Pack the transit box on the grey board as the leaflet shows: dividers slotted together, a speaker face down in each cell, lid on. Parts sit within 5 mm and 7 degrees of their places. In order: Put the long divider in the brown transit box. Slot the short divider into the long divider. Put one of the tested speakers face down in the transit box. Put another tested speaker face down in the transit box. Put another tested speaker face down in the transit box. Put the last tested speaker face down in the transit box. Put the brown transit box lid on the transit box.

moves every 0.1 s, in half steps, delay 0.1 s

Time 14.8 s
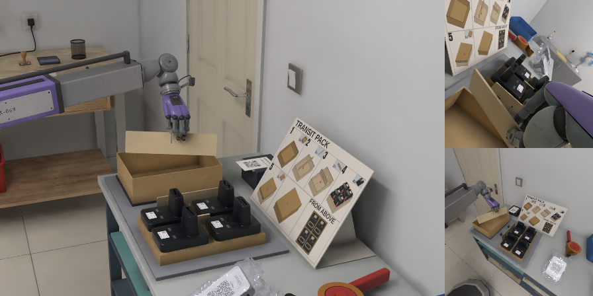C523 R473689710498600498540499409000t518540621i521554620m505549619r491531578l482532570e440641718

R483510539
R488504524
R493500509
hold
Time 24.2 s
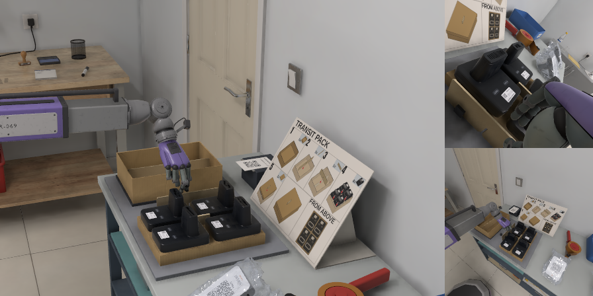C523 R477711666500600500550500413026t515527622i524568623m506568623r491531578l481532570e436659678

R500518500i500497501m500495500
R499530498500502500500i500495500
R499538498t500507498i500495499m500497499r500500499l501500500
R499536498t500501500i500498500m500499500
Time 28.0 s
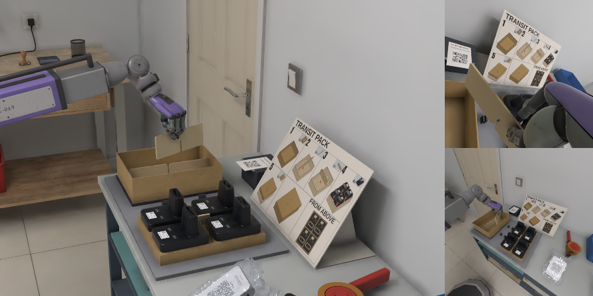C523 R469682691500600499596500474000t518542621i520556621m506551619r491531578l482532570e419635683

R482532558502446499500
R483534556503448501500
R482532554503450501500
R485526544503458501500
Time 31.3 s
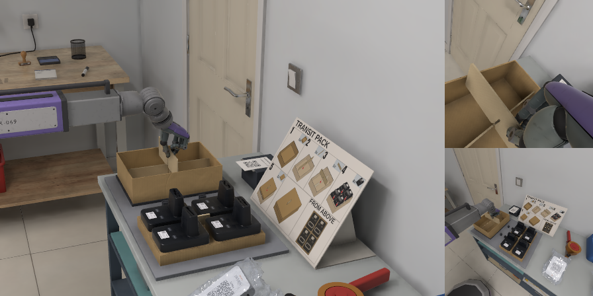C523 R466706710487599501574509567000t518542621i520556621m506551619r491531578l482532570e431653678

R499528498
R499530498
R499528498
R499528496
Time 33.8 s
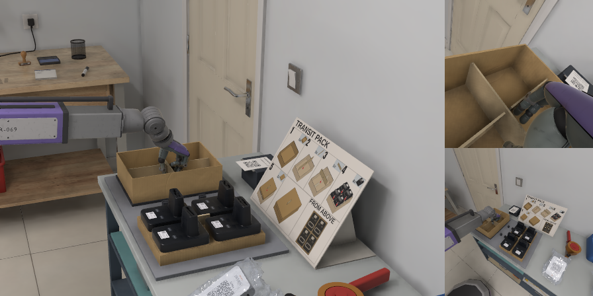C523 R466720710487599501574509567038t515522622i523577623m507572622r491531578l482532570e431665678

Ri500498500
Ri500497500
R499492498
R499484498
R499468496500502500500
R499454492500508500500
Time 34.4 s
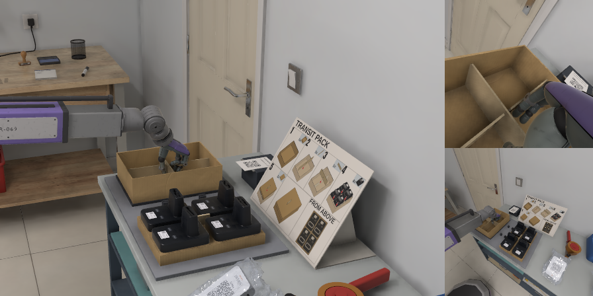C523 R466719710487599501574509567037t515522622i523573623m507573622r491531578l482532570e431664678

R501440485501520502500
R503432473499534503500
R504436464497550503500
R504444454495566504500
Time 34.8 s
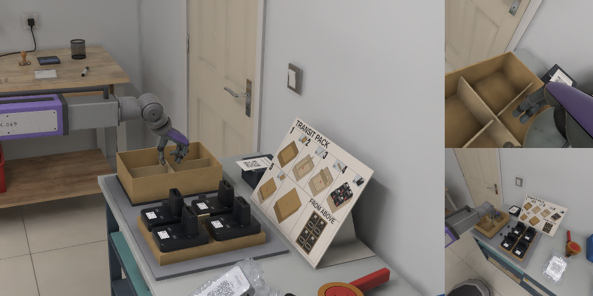C523 R466706706486599503585510552037t515522622i523573623m507573622r491531578l482532570e428652677

R506454448495576504500
R507460444496582506500
R508468441496584506500
R508476441496584506500
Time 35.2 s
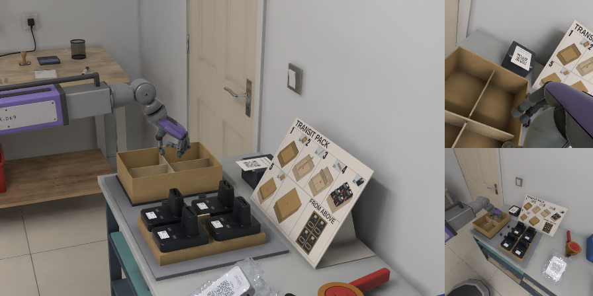C523 R467698697485599508599514508037t515522622i523573623m507573622r491531578l482532570e425646677

R507482440498586507500
R507488440498586507500
R507492440500586506500
R505496440500586506500
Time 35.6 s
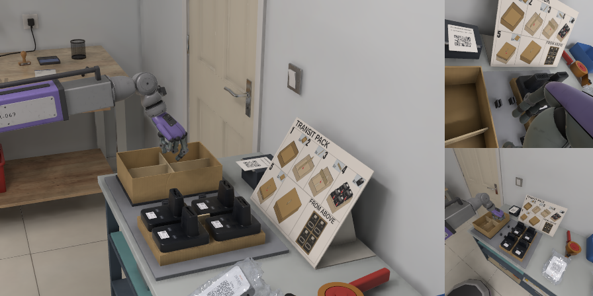C523 R469694686488598516585519450037t515522622i523573623m507573622r491531578l482532570e427641678

R505498440503586507500
R506500442503584507500
R506502442505584507500
R504504443504584505500
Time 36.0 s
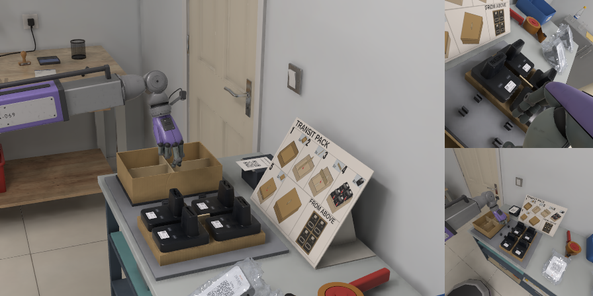C523 R471693673497597525533524409037t515522622i523573623m507573622r491531578l482532570e437640675

R503506441504584505500
R503506441506586504500
R506510442507586502500
R504512443507584502500
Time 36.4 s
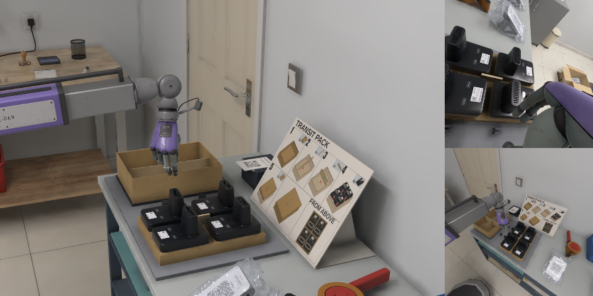C523 R472694663509596527482528406037t515522622i523573623m507573622r491531578l482532570e445640669

R503514445506582500500
R504516447506580500500
R503516452504572500500
R502512461504560499500
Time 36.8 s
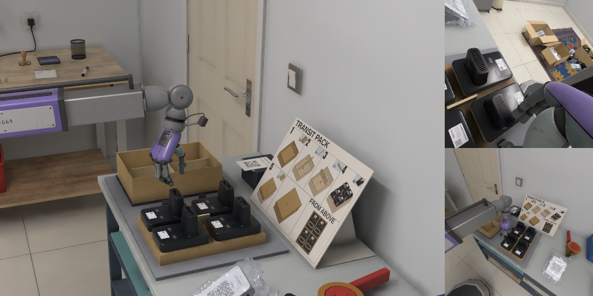C523 R474697652525595521432532434037t515522622i523573623m507573622r491531578l482532570e453642657

R500508472504544499500
R499504481502528499500
R500502489502514499500
hold
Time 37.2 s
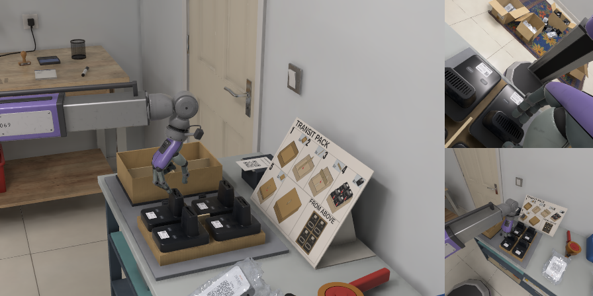C523 R475700645531594514414534461037t515522622i523573623m507573622r491531578l482532570e456644649

R499498496
hold
hold
R500504500t500496500i500505500m500505500
R500510500498500501500
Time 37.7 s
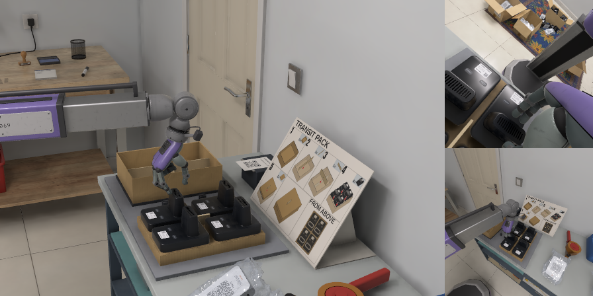C523 R475700645532594514414535463037t515522622i523573623m507573622r491531578l482532570e456644648

R500522500t500496500
R500530500500502500500
R499536498
R497536499
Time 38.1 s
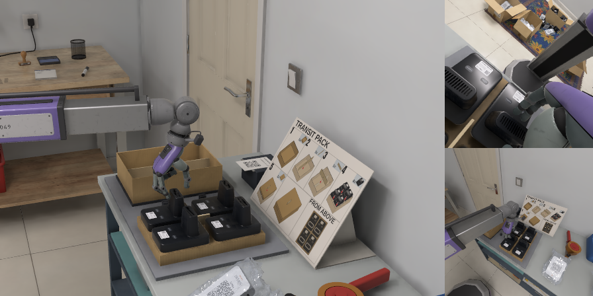C523 R475704645531594513413534463045t515517622i523578623m507578622r491531578l482532570e457648648

R497526499
R497516499
R499506498
hold
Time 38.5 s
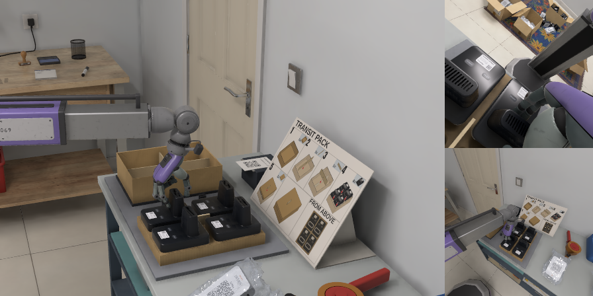C523 R475710645532594513413534464046t515517622i523578623m507578622r491531578l482532570e457653648

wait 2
Rt500503500i500497500m500498500
Rt500505500i500495500m500496500
hold
Rt500503500i500496500m500496500
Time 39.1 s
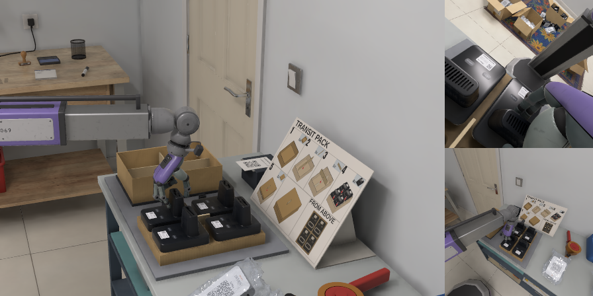C523 R475711645532594513413534464041t515520622i523576623m507576622r491531578l482532570e457653648

Rt500503500i500496500m500496500
hold
Rt500503500i500496500m500496500
Rt500503500i500496500m500496500
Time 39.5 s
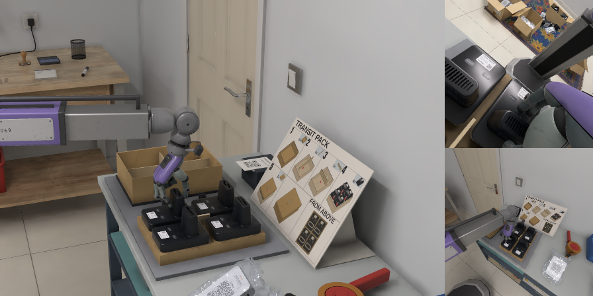C523 R475711645532594513413534464033t515524622i524571623m507571622r491531578l482532570e457653648

Rt500503500i500496500m500496500
Rt500501500i500501500m499500500
Rt501511497i499495499m499495498r500499498l501500499
Rt502522492i499489497m499490496r500499496l501499496
Rt503529489i498485497m500486495r500499496l502499496
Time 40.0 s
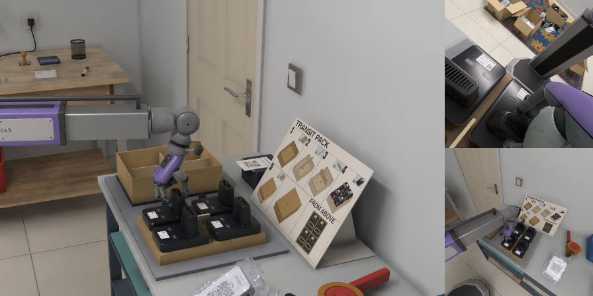C523 R475711645532594513413534464028t515526622i523569623m506569622r491531577l482532569e457653648

Rt503527489r500499496l502499496
Rt503528489i498485497m499486495r500499496l502500496
Rm499486495r500499496l501499496
R497494499r500499496l501499496
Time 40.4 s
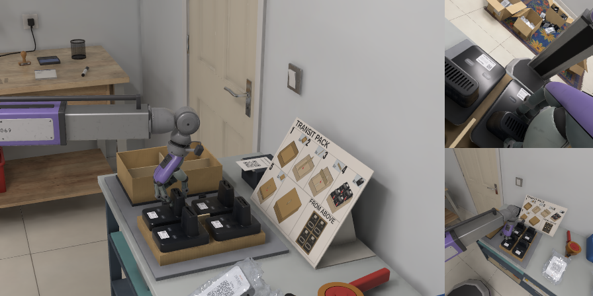C523 R475711645531594513413534464026t515527622i523568623m506568622r492530572l484531563e457653648

R497484499i499486496r500499496l500500497
R498468501499498498500r500499496l500500498
R497450503500494500500r500499496l500500498
R492436512500484500500
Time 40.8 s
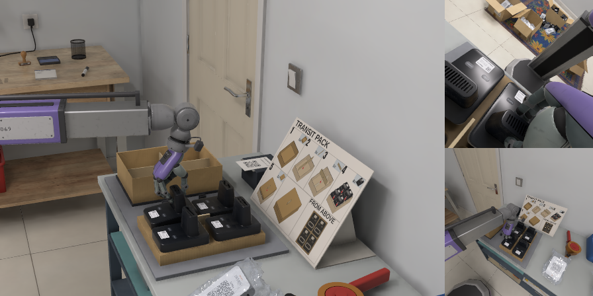C523 R475706645531594513414534463024t515529621i524568623m506568623r492528568l483530559e457651648

R484430521500470500500t502525490i498485496m499485494r500500496l501501498
R479434534498456501500
R474444544497442503500
R473454553497432503500
